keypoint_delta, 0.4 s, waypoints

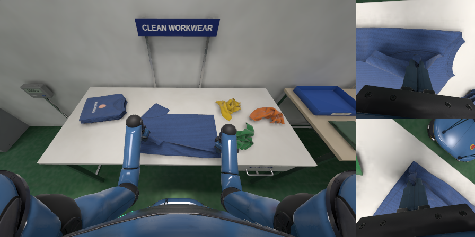R 272 793 350, 0 100 -6, -71 -4 -71, 4. L -219 724 398, 0 99 12, -97 -3 24, 5. Base. Head 0 52. Camera 1676, 0 79 62, 100 0 0

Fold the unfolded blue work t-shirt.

R501512516502500495496498489 L500530554496501484504500482 B500500500
